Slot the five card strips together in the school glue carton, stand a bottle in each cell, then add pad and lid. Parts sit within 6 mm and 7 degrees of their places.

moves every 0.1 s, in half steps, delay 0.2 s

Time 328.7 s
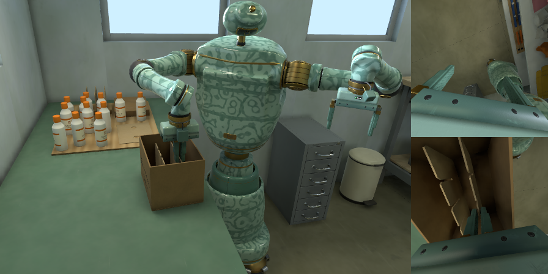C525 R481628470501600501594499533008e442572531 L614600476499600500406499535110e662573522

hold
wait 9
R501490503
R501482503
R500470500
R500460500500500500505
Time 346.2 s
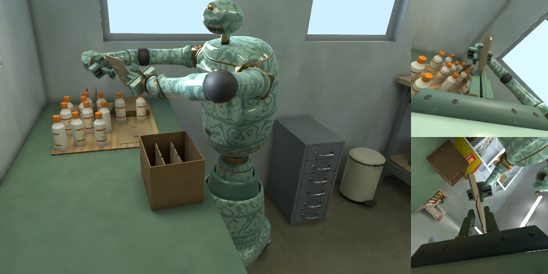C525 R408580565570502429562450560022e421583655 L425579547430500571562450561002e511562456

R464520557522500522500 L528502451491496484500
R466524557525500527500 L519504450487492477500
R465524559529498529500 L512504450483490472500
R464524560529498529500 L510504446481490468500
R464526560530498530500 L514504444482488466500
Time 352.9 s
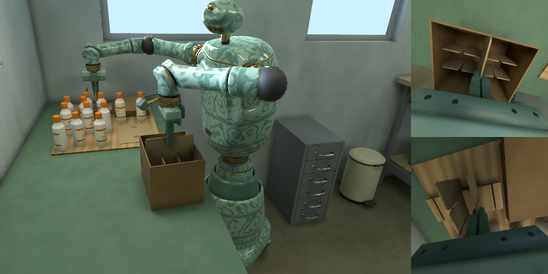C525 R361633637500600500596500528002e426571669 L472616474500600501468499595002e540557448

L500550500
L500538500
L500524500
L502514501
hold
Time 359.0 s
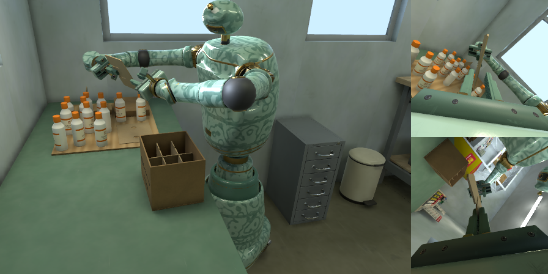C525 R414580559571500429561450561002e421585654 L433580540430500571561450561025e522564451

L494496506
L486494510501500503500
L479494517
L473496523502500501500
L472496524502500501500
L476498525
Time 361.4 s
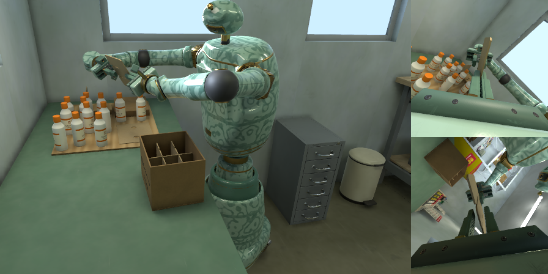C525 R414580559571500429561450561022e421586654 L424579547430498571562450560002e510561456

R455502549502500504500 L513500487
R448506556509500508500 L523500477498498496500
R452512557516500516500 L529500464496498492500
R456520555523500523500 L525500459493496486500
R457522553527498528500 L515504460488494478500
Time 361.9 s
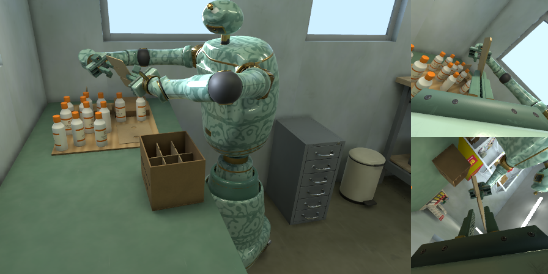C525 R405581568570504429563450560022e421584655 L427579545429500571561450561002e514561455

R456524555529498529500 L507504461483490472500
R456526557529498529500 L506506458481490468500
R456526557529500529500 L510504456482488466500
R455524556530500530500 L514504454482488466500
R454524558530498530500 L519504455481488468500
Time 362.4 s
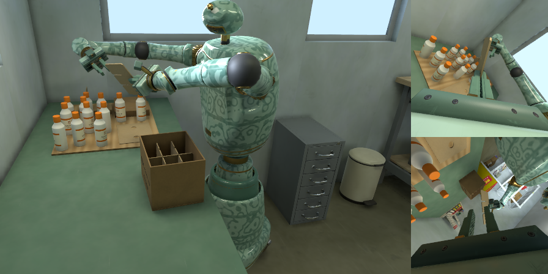C525 R392588584565538435575454548022e420572654 L431580533427525564544446571002e527544456

R454524558530498530500 L526504455481488468500e535446526
R453524560530500530500 L531504454482488466500
R453522560530500530500 L536504454482488466500e533476512
R453522560530498530500 L537504455482490466500e527486506
R450522560530498530500 L537504455480490465500e521494502
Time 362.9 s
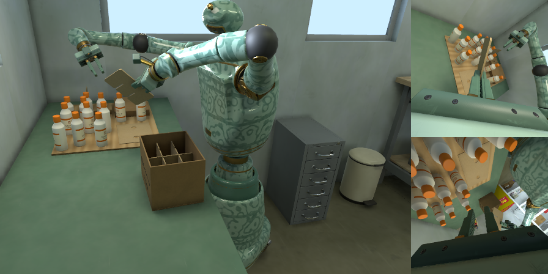C525 R381594598553566447585463538022e420565650 L436582522432552552523448582002e535532460

R449520562530498530500 L537504455480490465500e514498500
R450520563530500527500 L539504454482488466500e508500498
R449520562530500530500 L540502455482488466500e506500499
R450520560530498530500 L540500455481490468500e498502499
R448520564530498530500 L541500453480490465500e493502500
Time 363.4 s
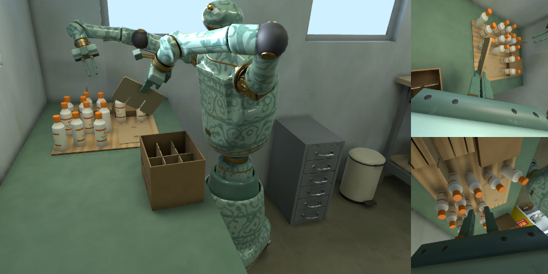C525 R368600614534588467592476531022e420560645 L446583510448577536500458591002e540531461

R449516562529500529500 L541500453480490465500e490500500
R452518557527500528500 L540502455482490466500e487500501
R460522548523500523500 L542500456482488466500e484500502
R470530533518500517500 L542500456482490466500e483498503
R481538521511500512500 L539498456481490468500e485496504
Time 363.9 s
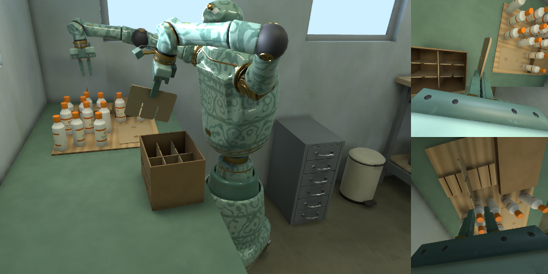C525 R354605630508599493596494527022e421560647 L458583497473595516479478595002e539532460

R491538510 L535500463483492472500e485498504
R497530505 L529502471487494477500e484502502
R499524502 L519510479491496484500e486510495
R500522500 L511520488494496491500e487520487
R500522500 L505526496498498496500e490526483
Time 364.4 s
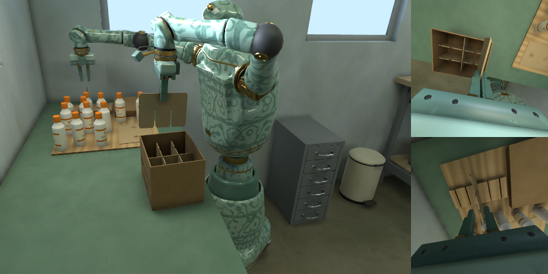C525 R351614634501600499596499527022e420563650 L466583488495600503469496595002e537532461

R501522498 L503526499e493524486
R503520499 L502520501e495520489
R502514501 L502514501e496516492
R501508503 L502508501e497514493
R500504500 L502504501
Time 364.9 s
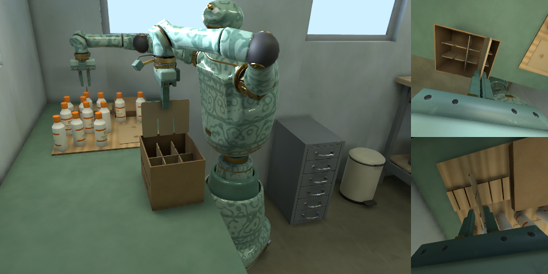C525 R351620634501600499596499527022e420566652 L468589486499600501468499595002e534537457

hold
hold
hold
R502508501 L503510499
R502518501502498501500 L503520499
R502530501 L503522499
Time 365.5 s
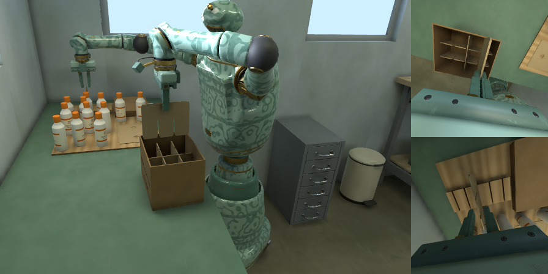C525 R350621634501600499596499527022e420567652 L468591487499600501468499595002e534540456

R500538500 L502520501
R500542500 L502522501
R500540500 L502524501
R500528500 L500526500
R500518500500500500478 L502528501
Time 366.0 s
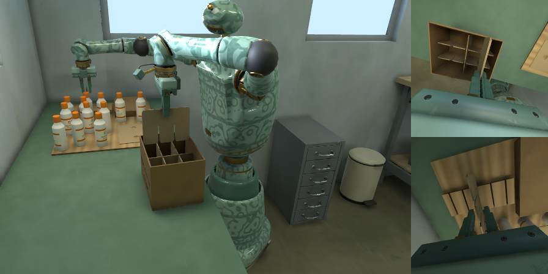C525 R350629634501600500596499528022e420571653 L468596486499600500468499595002e534542455

L502526501
L503524499
L500528500
L502536501
L502546501
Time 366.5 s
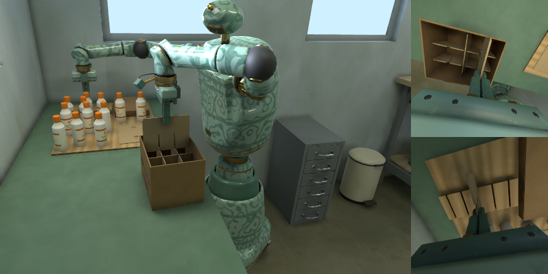C525 R350634634501600500596499528002e420573652 L468603486499600500468499595002e533545454

L502554501
L500558500
L502560501
L502558501
L502556501
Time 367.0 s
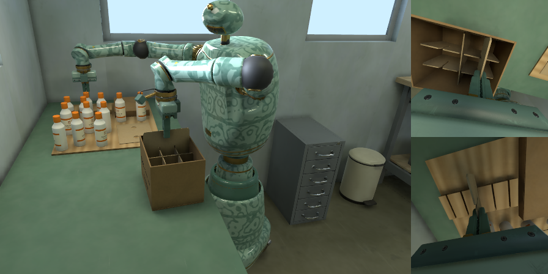C525 R350634634501600500596499528002e420573652 L468618486500600500468499595002e531553451

L500548500
L500536500
L502524501
L502514501
L503506499
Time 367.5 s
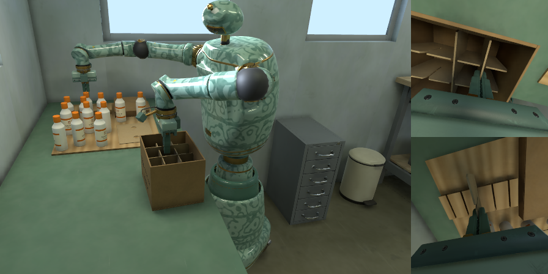C525 R350634634501600500596499528002e420573652 L468630486499600501468499595002e529558450

hold
hold
L500500500500500500500
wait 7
L500500500500500500514
R502488501
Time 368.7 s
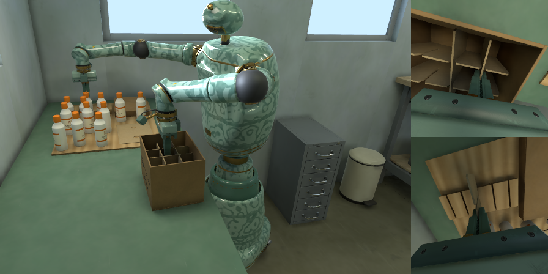C525 R350634634501600500596499528002e420573652 L468631486499600501468499595002e529559450

R502472501 L502498501
R503448499 L502486501
R507430500 L503472499
R521414505 L503448499
R537406510 L500428500
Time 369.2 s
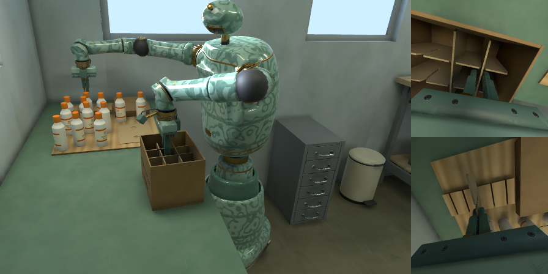C525 R351624634501600500596499528002e420568653 L468629486499600501468499595016e529558450

R550398515 L497420505501502503500
R556400514499500497500 L495428511503504507500
R556414499494500491500 L490448518507504514500
R553430483487500487500 L484466523513506521503
R548454465482500480500 L480478530514510526500
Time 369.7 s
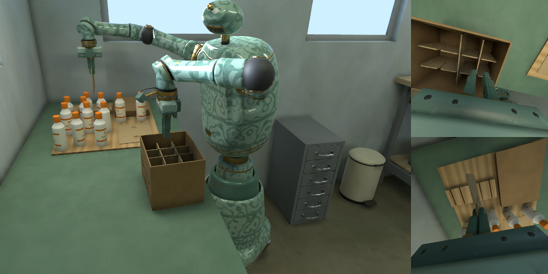C525 R361602637501600499596499528002e426557664 L467612488495600502469496595016e532551451

R545472451478500475500 L478480533516510530500
R541486439473500472500 L475478536519510532500
R541490436471500471500 L477478535518510534500
R539490435471500471500 L478476536518512534500
R538490436471502471500 L477476538518512534500
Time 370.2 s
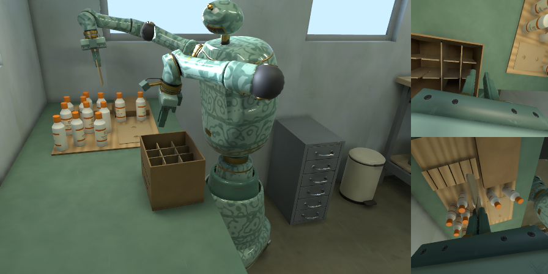C525 R373592625520596481595486529002e427553664 L461606496471594517481477595019e538555449

R538490436471502471500 L477476538519510532500
R538490436471500471500 L479474539518510534503
R538488436471500471500 L480474537518512534500
R539486439471502471500 L480474537518512534500
R537486438471502471500 L480474537518510534500
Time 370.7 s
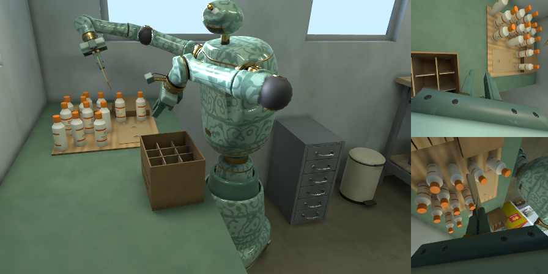C525 R382590608543580459589470535002e425558660 L455600506448578535500459591022e544562447

R536486440470502473500 L481472535519510532500
R537486438470500473500 L481472535519512532500
R536486440471500471500 L481472535518512534503
R536486440471502471500 L483472537518510534500
R533486440471502471500 L483472537518510534500e497510498
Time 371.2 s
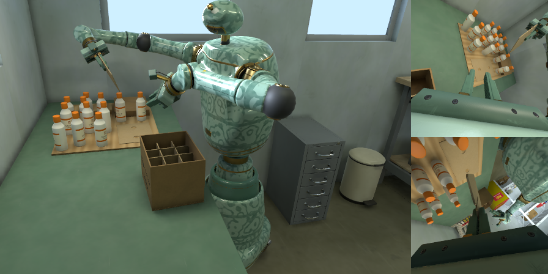C525 R393586590562551440579457544002e422568658 L450592516432551553525448582025e547569446

R535484441470502470500 L484470538518512534500e488512499
R533484440470502473500 L484470535519512532500
R532486442472502474500 L485472533518510531500
R531486446474502475500 L488474533518510531500
R532488452478502478500 L488476533515510527500
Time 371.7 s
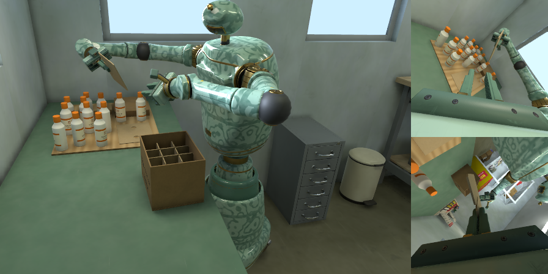C525 R401582576569520431568451554002e421577657 L445585524427523565546446571025e545572446

R533490455484500484500 L484480530513508523500
R530494462491500492500 L479486532509506516500e455474506
R526498472 L474492531506502509500
R521500480 L477494528
R518500483 L481500521
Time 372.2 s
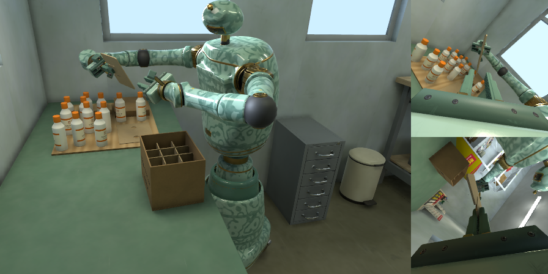C525 R409580564571500429561450561002e421585655 L441580532430501571561450561025e536574447

R518500483 L483500515
R518500483e501496503 L485498514
R512500489 L486498517
R507498493 L487500515
R506498494 L489500512
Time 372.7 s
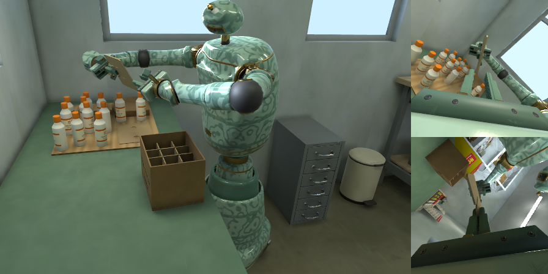C525 R414580560571500429562450561002e421585655 L435580538429500571561450561025e525564450

L493498507
hold
L501500503
hold
hold
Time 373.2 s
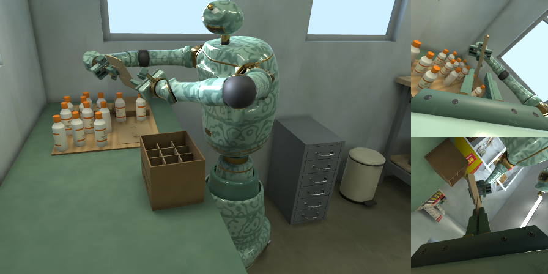C525 R414580559571500429562450561002e421585654 L433580540429500571561450561025e522563451

L500498500
hold
L499498502
L496498507499500502500
L488496511501502503500
L478494519
L472494524501500503500
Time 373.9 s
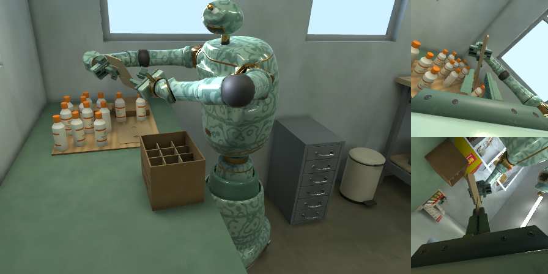C525 R414580559571500429562450561002e421585654 L432580541429500571562451561025e521562451

L470496526
L475498526
L481498521
L488498514502500501500
hold
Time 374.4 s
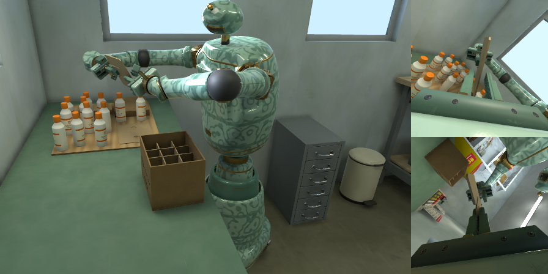C525 R414580559571500429562450561002e421585654 L425579547430499571563451561025e511560456

L499500502
hold
L502500501500500500475
hold
hold
hold
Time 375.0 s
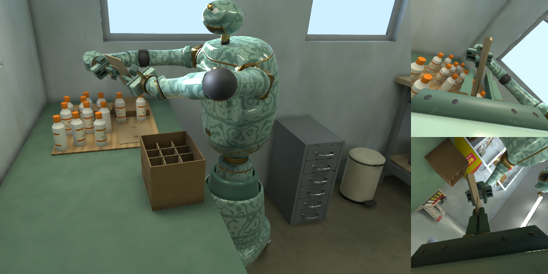C525 R414580559571500429562450561002e421585654 L424579548430498571563451560023e509560457

hold
hold
R502498501500500500520
hold
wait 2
R497500505
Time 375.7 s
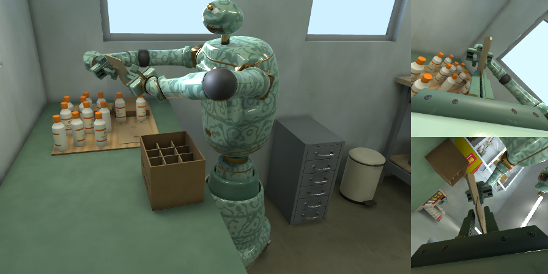C525 R414580559570501429562450561022e421585655 L424579548430498571563451560002e509560457

R488500514
R478500526 L506498494
R464500539499498502500 L513498487
R466500543500494507500 L523500472498500496500
R479500534500492514500 L531500458494498491500
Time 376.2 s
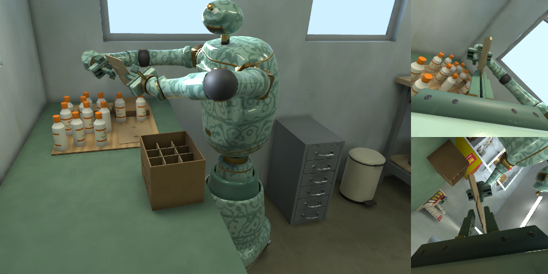C525 R411580563570500429562450561022e421585655 L424579547430498571563451560002e509560457

R495502525500488522500 L529502447491494484500
R505502521501482527500 L522504442487492477500
R509504518500480532500 L515504442484490470500
R509504518501478534500 L514504437484490467500
R509506518501478534500 L518504435484490467500
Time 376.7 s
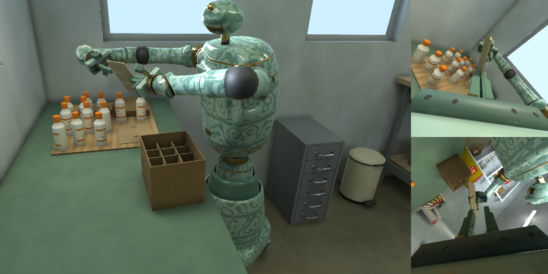C525 R407581571576513437562461568022e420581653 L431580535428513568553448567002e522557452

R509504516501480534500 L523504434482488466500
R509504516501480534500 L529504435481488468500
R508504520499480533500 L534504436481490468500e547474505
R508504520500480532500 L539504435480490465500e543496497
R508504517502480533500 L542504434480488465500e537504496
